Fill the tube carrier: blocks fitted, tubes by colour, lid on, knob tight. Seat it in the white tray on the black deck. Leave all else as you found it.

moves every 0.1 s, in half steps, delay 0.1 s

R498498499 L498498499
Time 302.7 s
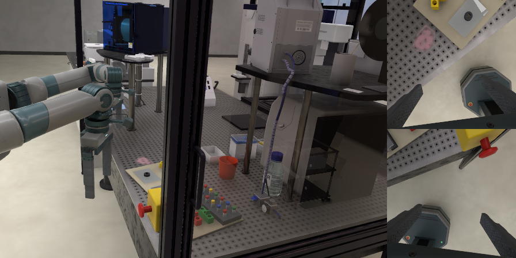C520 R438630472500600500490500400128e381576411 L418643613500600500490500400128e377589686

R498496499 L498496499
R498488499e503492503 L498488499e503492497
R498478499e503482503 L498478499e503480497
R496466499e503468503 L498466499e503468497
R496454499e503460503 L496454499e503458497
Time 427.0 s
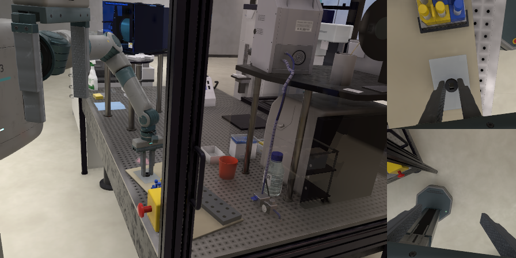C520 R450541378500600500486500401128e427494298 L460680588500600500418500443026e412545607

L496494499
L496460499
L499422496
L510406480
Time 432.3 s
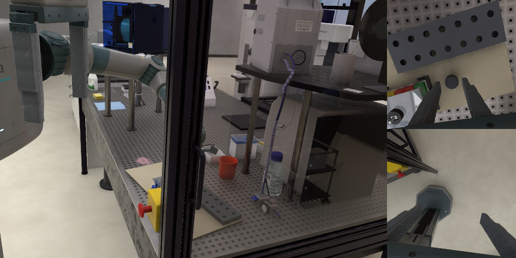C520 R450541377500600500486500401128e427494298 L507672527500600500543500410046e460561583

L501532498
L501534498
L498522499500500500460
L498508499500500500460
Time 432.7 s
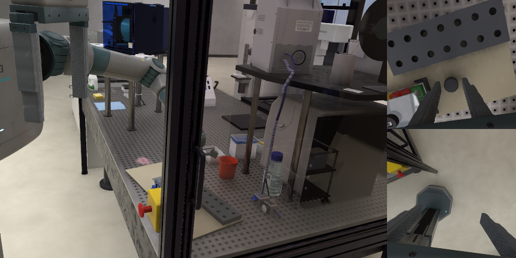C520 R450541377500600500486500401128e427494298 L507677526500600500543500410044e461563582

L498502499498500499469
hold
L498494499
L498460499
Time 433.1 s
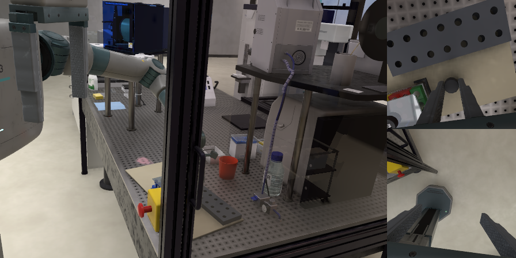C520 R450541377500600500486500401128e427494298 L507677527500600500543500410031e461564582

L496420501500496500500
L489400509500480500500
L473406521500458500500e467456534
L457428539499428502500e449462543
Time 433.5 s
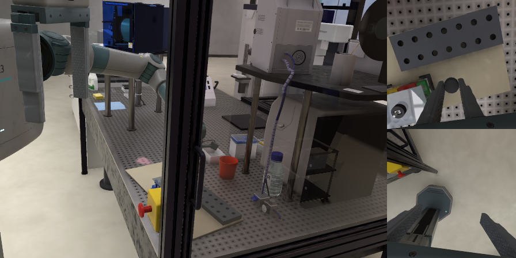C520 R450541377500600500486500401128e427494298 L507667527501600500548499412031e459560585

L442446554499402502500e436470548
L432458565499380502500e422474552
L426464572500368500500e411472555
L426468574500366500500e410472550
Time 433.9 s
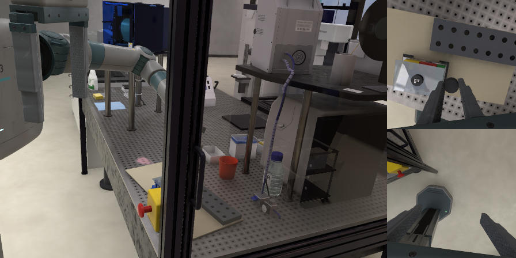C520 R450541377500600500486500401128e427494298 L497658537500600500590500456031e446553594

L427476570500370500500e411470546
L437488558499388502500
L449500545499412502500
L469504528500442500500
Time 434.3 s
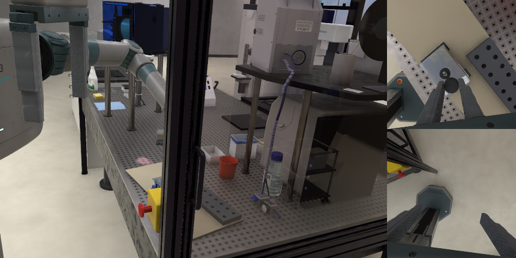C520 R450540378500600500486500401128e427494298 L488655546500600500599500512031e435550600

L483502516500470500500
hold
L496498501
hold
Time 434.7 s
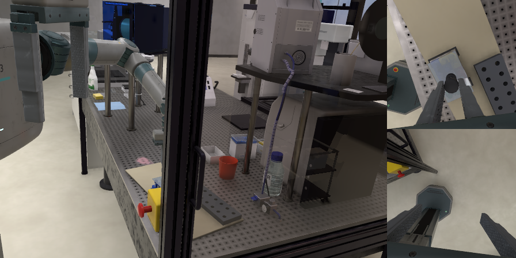C520 R450541377500600500486500401128e427494298 L486656549500600500595500530031e431549602

hold
L496504499
L498508499
L498514499
L498514499
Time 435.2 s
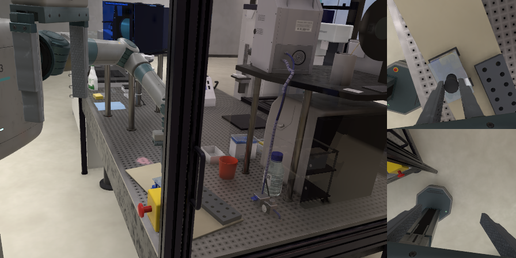C520 R450541377500600500486500401128e427494298 L486657549500600500595500530031e431549601

L498516499
L498516499501506498500
L498510499501546498500
L498506499502590499500
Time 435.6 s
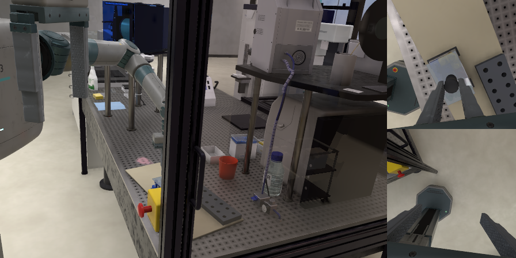C520 R450541377500600500486500401128e427494298 L486659549500600500597500525031e432550601

L498506499502628501500
L498506499502646501500
L498506499500652500500
L498506499500654500500e507498498
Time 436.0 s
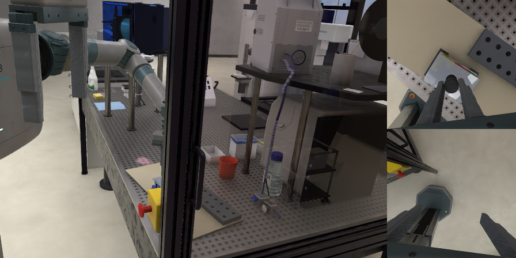C520 R450541377500600500486500401128e427494298 L486659549500600500590500456031e432550601

L498506499501656498500
L498506499502656499500
L498506499502656499500
L499506498502656499500
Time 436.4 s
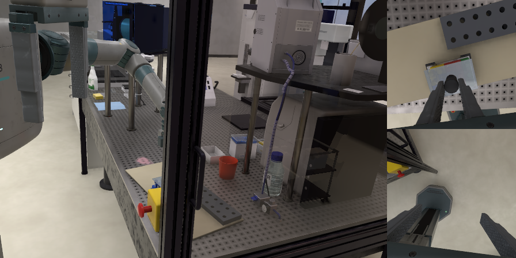C520 R450541377500600500486500401128e427494298 L486659549500600500538500408031e432550601

L499506498500656500500e509494498
L499506498502658501500
L499506498502658501500
L499506498502658501500
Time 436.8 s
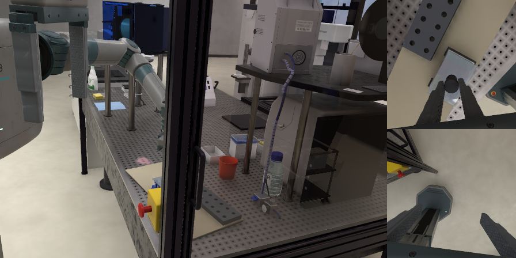C520 R450541377500600500486500401128e427494298 L486659549500600500458500409031e433549601

L497506497500656500500
L497504497500656500500
L497504497501656498500
L497504497501656498500e509494497
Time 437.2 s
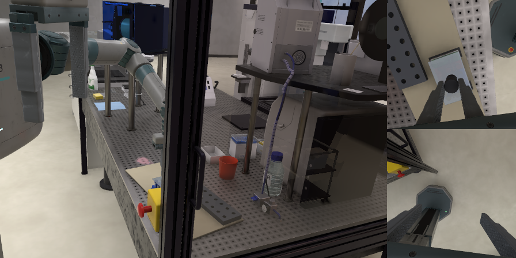C520 R450541377500600500486500401128e427494298 L486659549500600500402500480031e433549601

L497504497500656500500
L497504497500656500500
L497506497501658498500
L497506497501658498500
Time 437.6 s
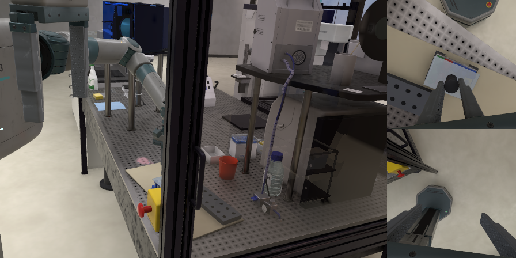C520 R450541377500600500486500401128e427494298 L486659549500600500414500550031e434548601

L496506499501656498500
L496504499500656500500
L496504499500656500500
L496504499500656500500e509496497
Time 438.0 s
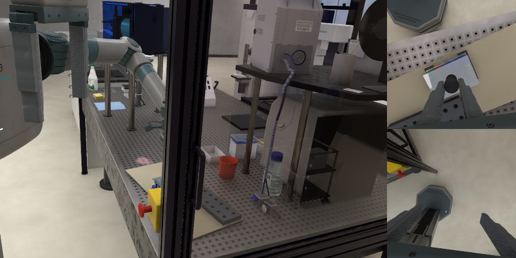C520 R450541377500600500486500401128e427494298 L486659549500600500479500598031e434548601

L496504499500656500500
L496504499502624501500
L496504499500578500500
L496504499500538500500
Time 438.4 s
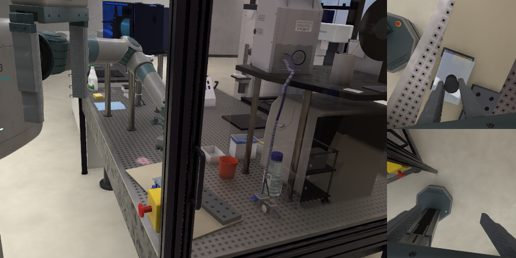C520 R450541377500600500486500401128e427494298 L486659549500600500552500585031e434547600

hold
hold
hold
L496504499500454500510
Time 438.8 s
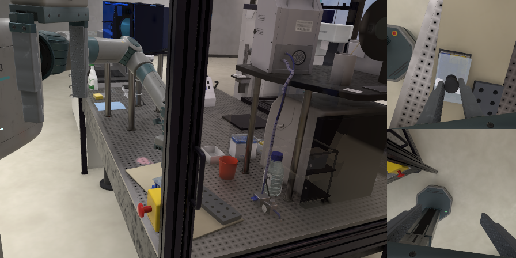C520 R450541377500600500486500401128e427493298 L486659549500600500561500580031e434547600

L496502499500406500508
L496500499500368500500
L501496498500352500500
L496496499500346500500e502502499
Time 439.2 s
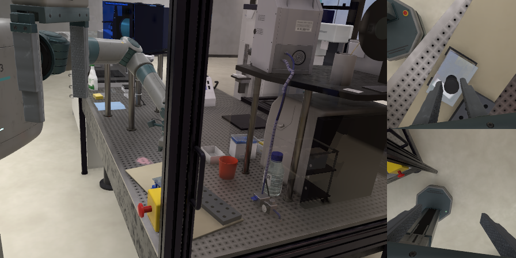C520 R450541378500600500486500401128e427494298 L485660549500600500518500598039e434547600

L498496499500344500500
L498498499500344500500
L498498499500344500500
L498498499500342500500
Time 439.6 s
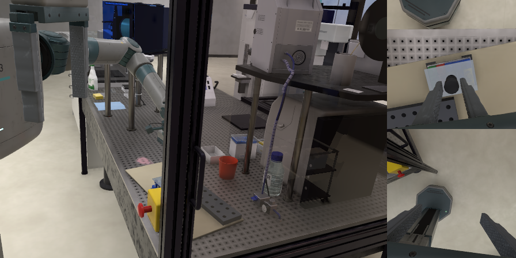C520 R450541377500600500486500401128e427493298 L485660549500600500432500573039e434548601

L498498499500342500500e502504499
L496498499500342500500
L499498498500342500500
L499498498500342500500
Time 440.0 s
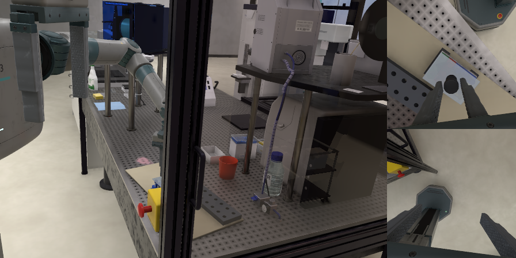C520 R450541378500600500486500401128e427494298 L485660549500600500400500508039e433548601

L499498498500344500500e504500499
L498498499500344500500
L498498499500344500500
L496498499500342500500
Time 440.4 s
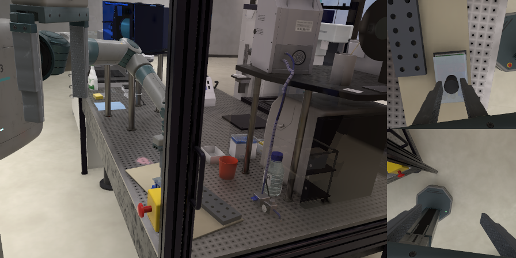C520 R450541377500600500486500401128e427494298 L486660549500600500436500424039e433549601

L496498499498342499500
L497498497498342499500
L498498499498342499500e502500499
L498498499500342500500
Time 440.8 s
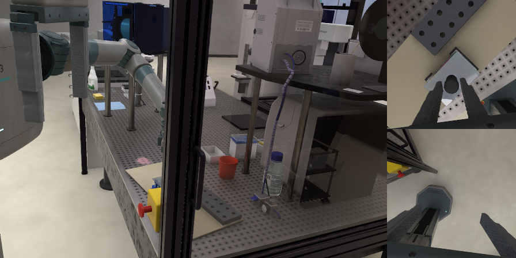C520 R450541377500600500486500401128e427494298 L485660549500600500504500400039e432549601

L499496498500344500500
L499498498500344500500
L497498497498344499500
L498498499498342499500
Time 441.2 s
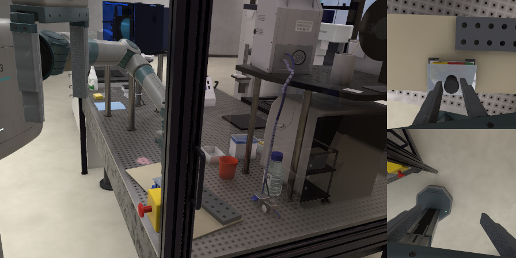C520 R450541377500600500486500401128e427494298 L486660549500600500583500445039e432550601

L496498501498342499500
L498498499500344500500e502500501
L496498499500376500500
L499498498500424500461
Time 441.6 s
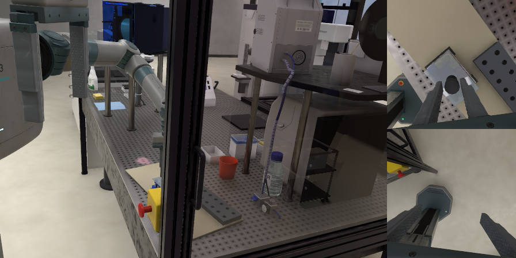C520 R450541378500600500486500401128e427494298 L485660549500600500599500515039e432550601

L499498498500496500500
L498498499500566500500
L496498499500616500500
L496498499500642500500
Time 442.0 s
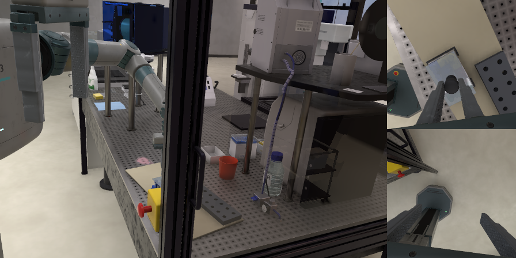C520 R450541377500600500486500401128e427494298 L486660549500600500599500517030e432550601

L496498499500652500500
L496498499500656500500e507496498
L496498499501656498500
L496498499502656499500
